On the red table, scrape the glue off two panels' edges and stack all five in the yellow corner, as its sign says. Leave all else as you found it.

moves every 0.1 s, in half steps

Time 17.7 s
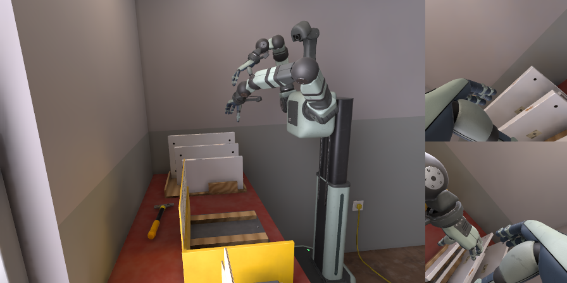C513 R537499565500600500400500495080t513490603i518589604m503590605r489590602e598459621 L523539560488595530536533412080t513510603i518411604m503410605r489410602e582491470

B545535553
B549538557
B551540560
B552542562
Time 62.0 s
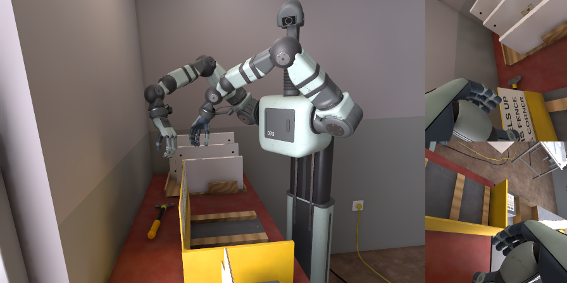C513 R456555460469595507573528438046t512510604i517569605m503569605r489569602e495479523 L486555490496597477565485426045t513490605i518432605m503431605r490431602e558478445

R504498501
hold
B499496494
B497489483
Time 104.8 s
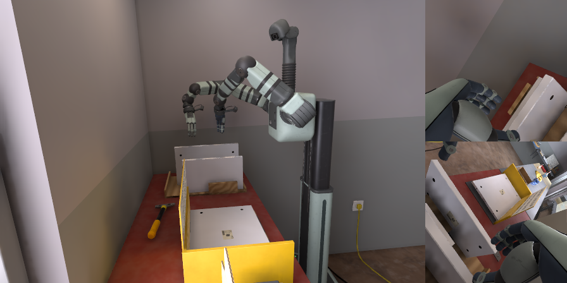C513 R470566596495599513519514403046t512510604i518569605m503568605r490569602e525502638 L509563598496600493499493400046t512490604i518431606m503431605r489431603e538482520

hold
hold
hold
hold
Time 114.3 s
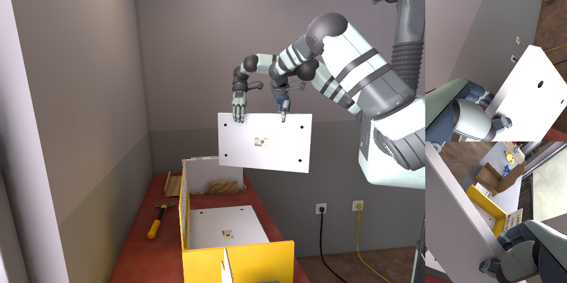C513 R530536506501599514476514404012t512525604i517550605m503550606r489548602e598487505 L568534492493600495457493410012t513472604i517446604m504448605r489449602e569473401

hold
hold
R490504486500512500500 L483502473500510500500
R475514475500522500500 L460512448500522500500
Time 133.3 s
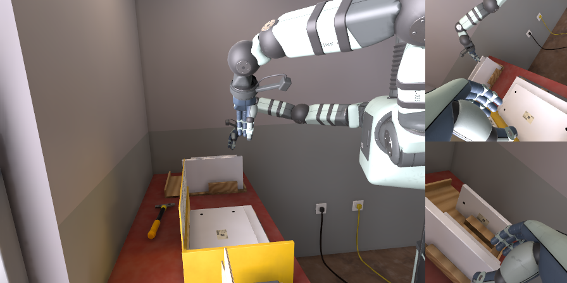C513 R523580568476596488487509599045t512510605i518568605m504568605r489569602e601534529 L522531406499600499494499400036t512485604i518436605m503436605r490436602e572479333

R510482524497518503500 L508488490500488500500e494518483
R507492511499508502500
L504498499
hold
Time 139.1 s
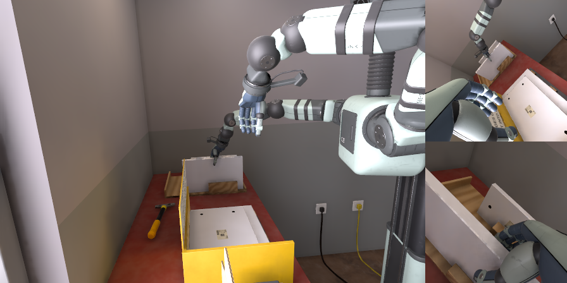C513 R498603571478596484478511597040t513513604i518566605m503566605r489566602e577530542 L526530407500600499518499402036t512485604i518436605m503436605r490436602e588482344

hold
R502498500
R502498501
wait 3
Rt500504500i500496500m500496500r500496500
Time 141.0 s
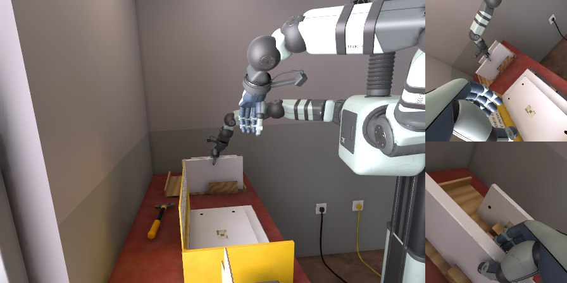C513 R498603571478596484478511597016t513523605i518554606m503551606r489548603e577530542 L526530407500600499518499402036t512485604i518436605m503436605r490436602e588482344

Rt504532484i499481492m500492495
R504490499t504533483i499481492m501490495r501494497
R504476499t504533483i499480491m501489495
R501462498500500500500
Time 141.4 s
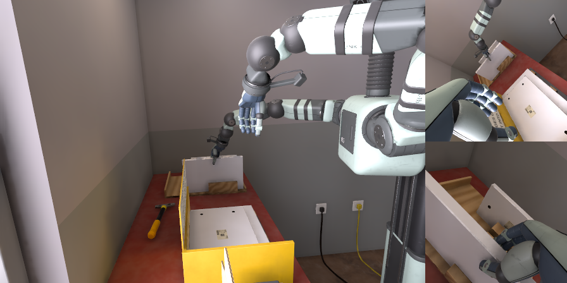C513 R498602572478596484478511597012t513526604i519552605m504551605r489549602e577529542 L525530407500600499518499402036t512485604i518436605m503436605r490436602e588482344

R503450497
R507452496t503533483r501495498
hold
hold
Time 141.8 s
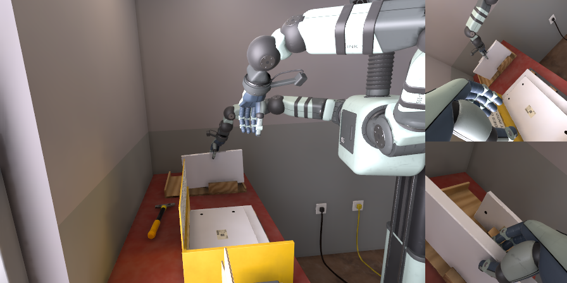C513 R498595571478596484478511597012t514526604i521551605m504550605r490549602e577525542 L526529407500600499518499402036t512485604i518436605m503436605r490436602e588482344

R504494499
hold
R503476497
R505444497
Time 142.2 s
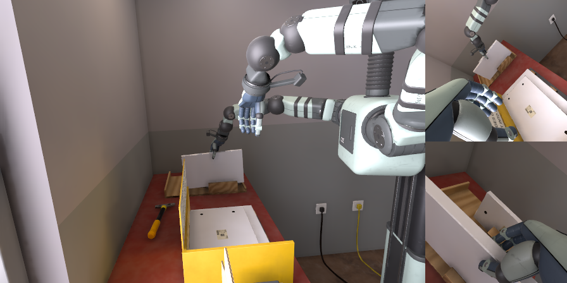C513 R498594572479596484478511597012t514526604i521551605m504550605r490549602e577524542 L525530407500600499518499402036t512485604i518436605m503436605r490436602e588482344

R505414497
R507400496
R507396496
R506398499
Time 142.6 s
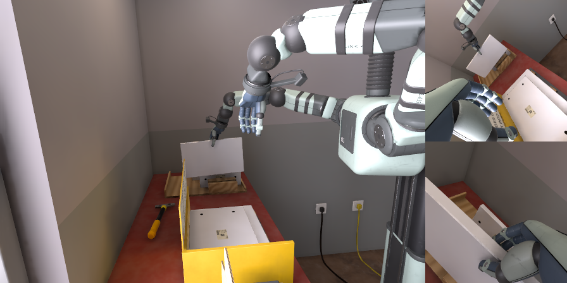C513 R498575571478596484478511597012t514526604i521551605m504550605r490549602e578514541 L526529407500600499518499402036t512485604i518436605m503436605r490436602e588482344

R504406493500494500500
R508420482500486502500
R512444474502476501500e523478517
R515468469503468503500
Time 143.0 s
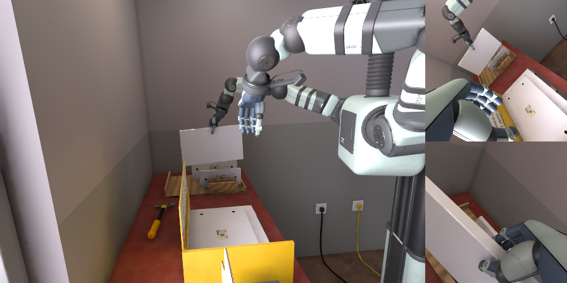C513 R498559568479596483468510594012t514526604i521551605m504550605r490549602e581507540 L525530407500600499518499402036t512485604i518436605m503436605r490436602e588482344

R514490465501464504500
R511494462501464504500
R510494460503464503500
R510492460503462503500
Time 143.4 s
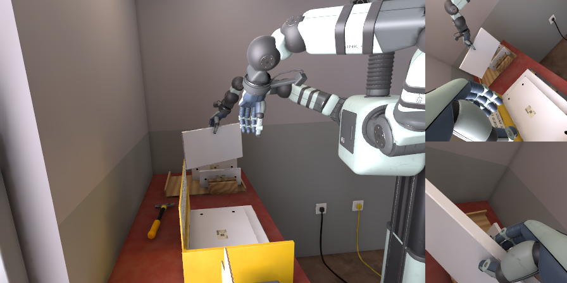C513 R500558561483596479444508582012t514526604i521551605m504550605r490549602e589506549 L526530407500600499518499402036t512485604i518436605m503436605r490436602e588482344

R510492460501462504500
R511492462500464502500
R511492462502464501500
R509492463503464503500i496479491
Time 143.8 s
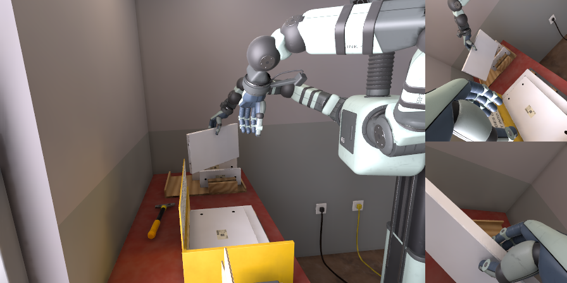C513 R502558552488596476423506564012t514526604i521551605m504550605r490549602e594506553 L526530407500600499518499402036t512485604i518436605m503436605r490436602e588482344

R509494461501464504500
R510494460501464504500
R510492466501466504500i499480491
R510492473500472502500
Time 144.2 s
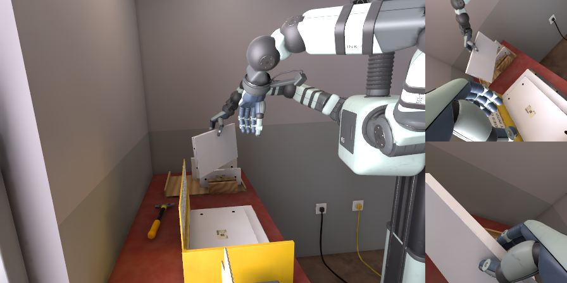C513 R503559544492596475409503541012t514526604i518552606m503550605r490547602e597507556 L526530407500600499518499402036t512485604i518436605m503436605r490436602e588482344

R507492480500482502500
Ri494479489m500491496
hold
hold
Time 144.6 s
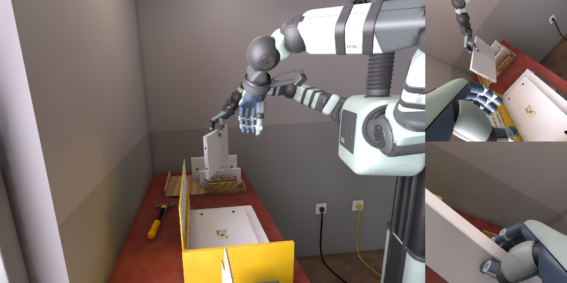C513 R504558542493596474406502533012t511525604i518550605m503550605r490550602e598508556 L526530407500600499518499402036t512485604i518436605m503436605r490436602e588482344

Ri498482492 B499503500
B495512500
Rt505535482r500497499 B490524501
R505488486502500500500 B485536502
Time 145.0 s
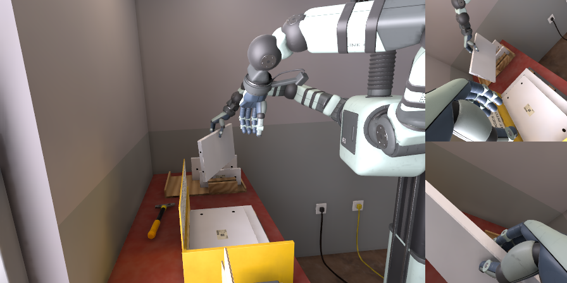C513 R504559539493596474406503533012t513525604i518551605m503549605r490548602e599508551 L526529404500600498518498402036t512485604i518436605m503436605r490436602e589482338

B481546503
B478553503
B477556502
B476557502
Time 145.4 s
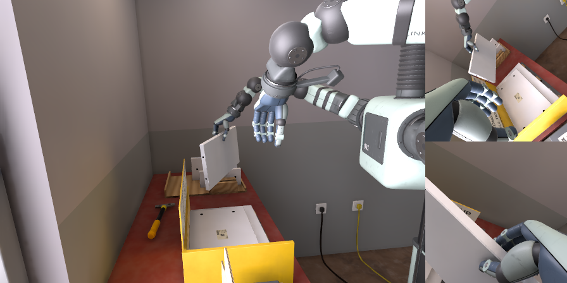C513 R508558511494597475405502532012t513526604i518551605m503549605r489548602e602507527 L532530376500600500519500402036t512485604i518436605m503436605r490436602e595482314

B478554502
B480548502
B484539502
B488528502
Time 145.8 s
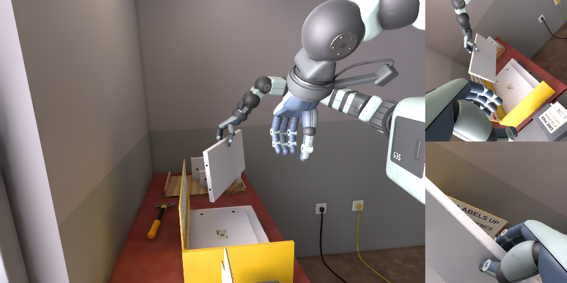C513 R512558487494597475405502532012t513526604i518551605m503549605r489548602e606507504 L536530353500600500519500402036t512485604i518436605m503436605r490436602e599482292

B493517501
hold
Ri499480490
hold
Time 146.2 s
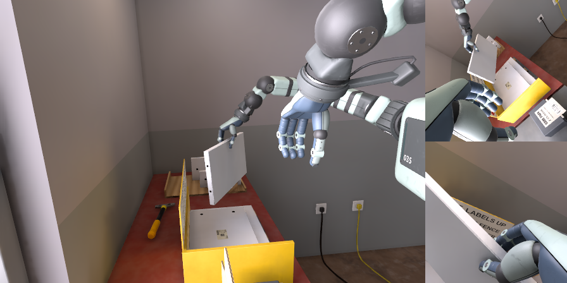C513 R513558483494597475405503532012t513526604i517551605m503549605r489548602e606508499 L537530349500600499519499402036t512485604i518436605m503436605r490436602e600481287

hold
Ri502482492
R507488488
hold
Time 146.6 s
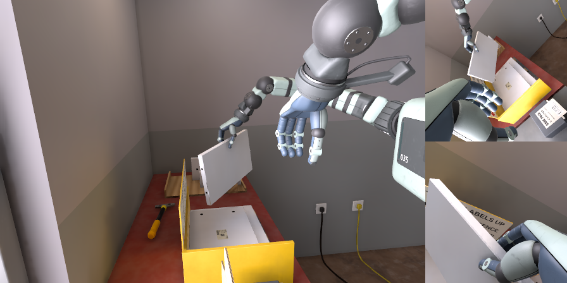C513 R513558484494597475405502532011t515527604i513552605m503549605r490546601e607507499 L537530349500600499519499402036t512485604i518436605m503436605r490436602e601482287

Rt502533483i504480492r500499500
hold
Rt500532483i503479491
R499498490500496500500
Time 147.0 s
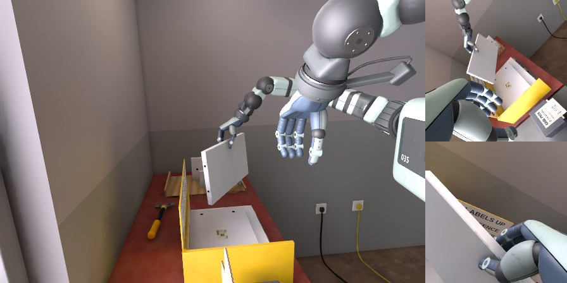C513 R513559484494597475405503532011t515527604i517552605m503550605r489548602e607507499 L537530349500600499519499402036t512485604i518436605m503436605r490436602e600482287

R489506466500486502500m501490495r501495498
R475516444500478502500
R469522434502472501500
R468526430502470501500r500498500
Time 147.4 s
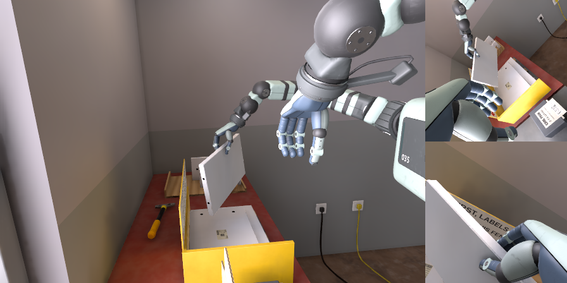C513 R508563474497597475402502517011t514527604i513552605m503550605r490546602e601509495 L537530349500600499519499402036t512485604i518436605m503436605r490436602e601482287

R468526430501472504500
R469524434501472504500
R471526433501470504500t500532483r501496498
R471528433501470504500
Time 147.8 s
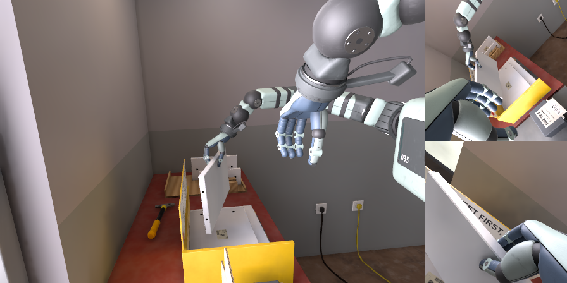C513 R500570459501597475400500495011t514527604i513552605m503550605r489547602e591512488 L537530349500600499519499402036t512485604i518436605m503436605r490436602e601482287

R471530435500472502500
R473534443500476502500
R485542467500486502500t499532483i504478490r500497499
R497538488
